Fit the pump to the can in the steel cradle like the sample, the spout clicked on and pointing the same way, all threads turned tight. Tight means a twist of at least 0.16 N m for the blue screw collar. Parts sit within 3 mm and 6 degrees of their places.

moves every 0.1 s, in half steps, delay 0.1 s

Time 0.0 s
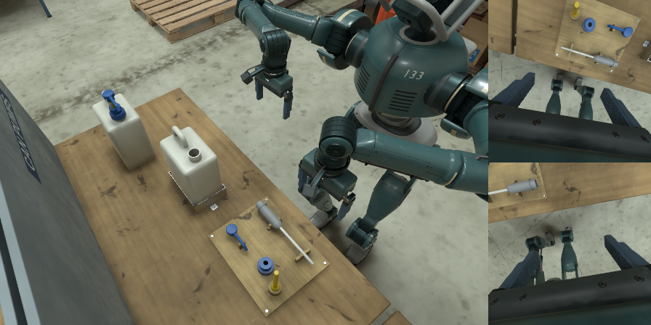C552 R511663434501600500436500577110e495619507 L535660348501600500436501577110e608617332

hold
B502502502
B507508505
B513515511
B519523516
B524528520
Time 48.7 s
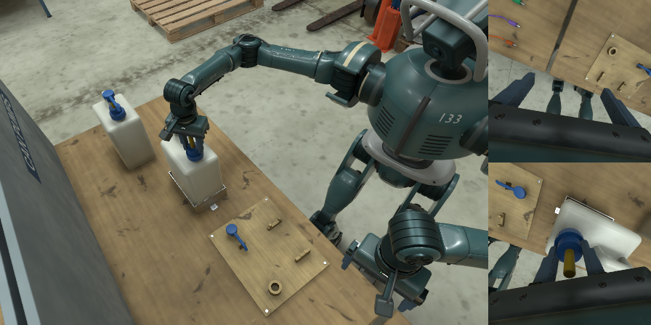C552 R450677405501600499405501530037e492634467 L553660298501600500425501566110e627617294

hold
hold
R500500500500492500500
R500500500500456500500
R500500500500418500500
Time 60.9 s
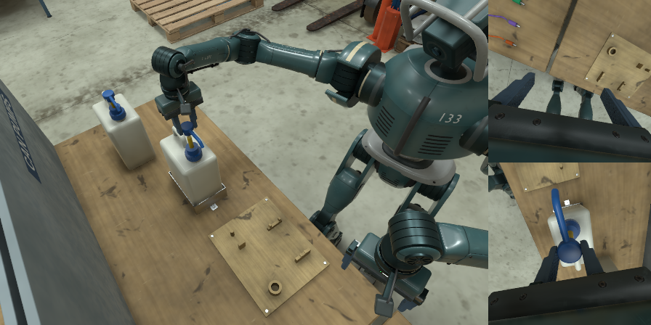C552 R449655405501600499419501441036e491627462 L553660299501600500425501566110e627617294

hold
R500504500
R500510500
R500518500
R500524500
R500530500500502500500
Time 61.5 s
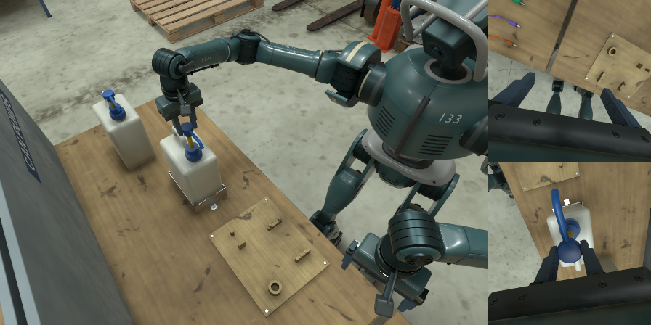C552 R449657405501600499419500441036e491628463 L553660298501600500425501566110e627617294

R500534500
R500534500
R500532500
R500534500
R497540501
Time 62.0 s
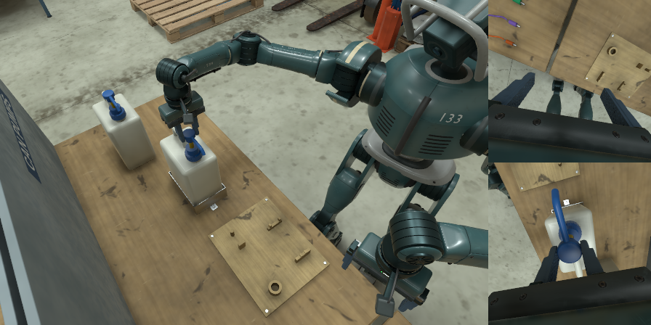C552 R449663405500600499419500442036e491630465 L554660299501600500425501566110e627617294

R497542501
R497540501
R497532501
R497522501
R497504501
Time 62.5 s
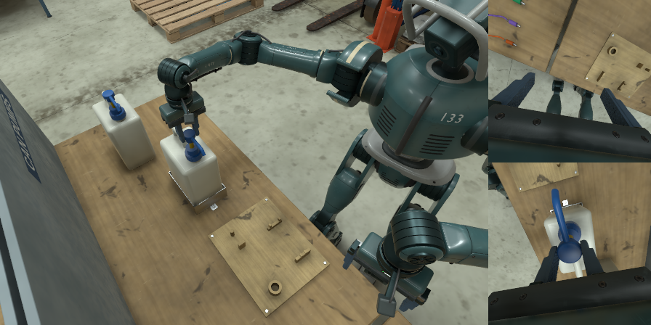C552 R449663405500600498419499442036e491630465 L554660299501600500425500566110e627617294

R497482501
R498464499
R501452498
R501464498
R498478499
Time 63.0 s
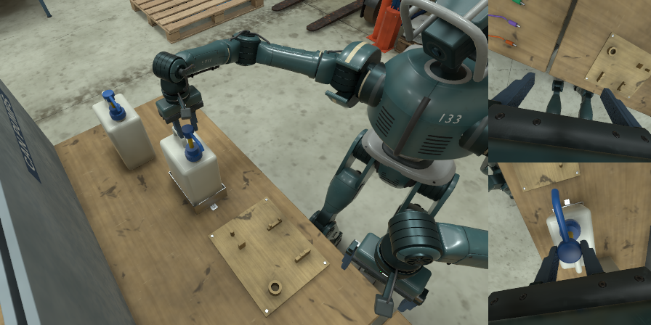C552 R449657405501600500419501442035e491629463 L553660299501600500425501566110e627617294

hold
hold
hold
R500510500
R500522500
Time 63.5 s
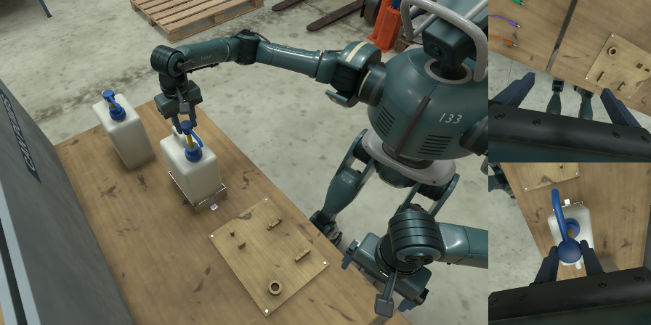C552 R449654405501600500419501442035e491627462 L553660299501600500425501566110e627617294

R500532500499500502500
R498536499
R498530499
R498522499500498500518
hold
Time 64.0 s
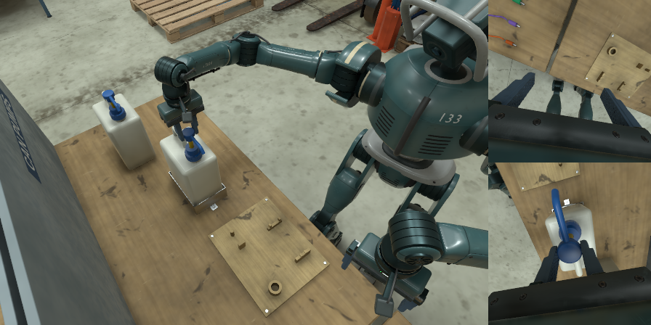C552 R449662405501600500419501442035e491630464 L553660299501600500425501566110e627617294

R500504500499500502500
hold
R500498500500500500513
R500484500500500500500
R504466502499500502500
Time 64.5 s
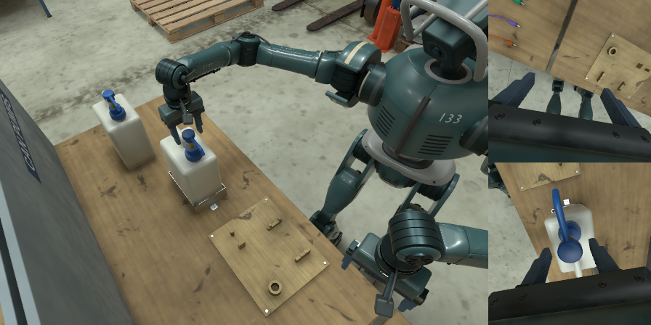C552 R449663405501600500419501441066e491630464 L553660299501600500425501566110e627617294

R513448505497500510500e508482515
R524438506494500515500
R535442510493500521500
R539452512493500526500
R535466512494500524500
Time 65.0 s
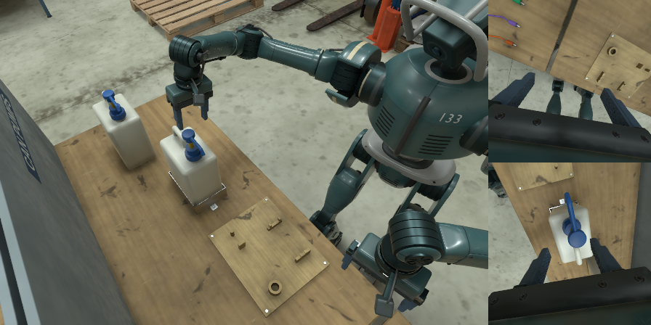C552 R455649407488599495420487442066e493627469 L553660298501600500425501566110e627617294

R526478507496500516500
R512490502496500507500
R504496500499500502500
R500500500
hold
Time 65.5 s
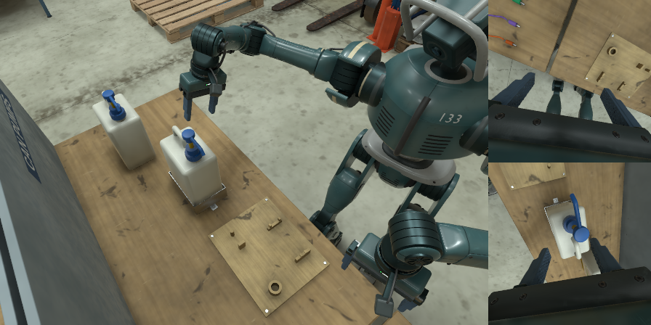C552 R459644408477597493422477442066e496628475 L553660299501600500425501566110e627617294

hold
hold
hold
hold
hold
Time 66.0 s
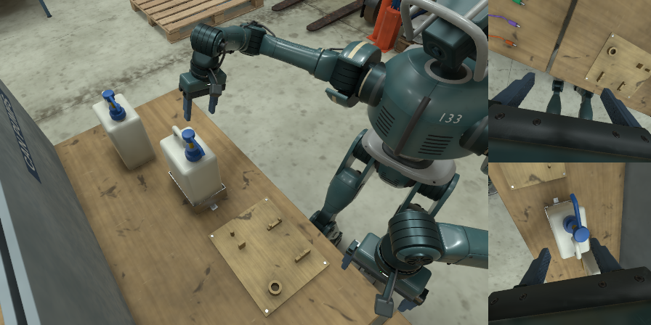C552 R459645408478597493422478442066e495628474 L553660298501600500425501566110e627617294

hold
hold
hold
hold
hold
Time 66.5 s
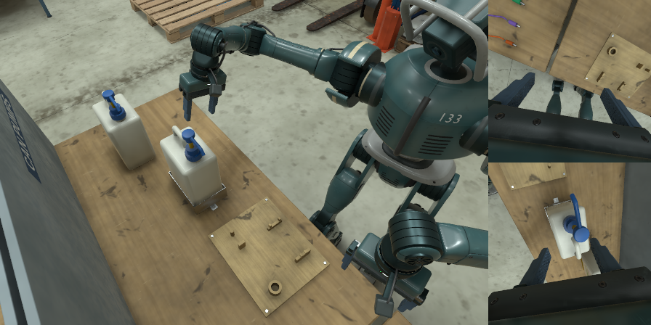C552 R459645408478597493422478442066e495628474 L553660298501600500425501566110e627617294

done
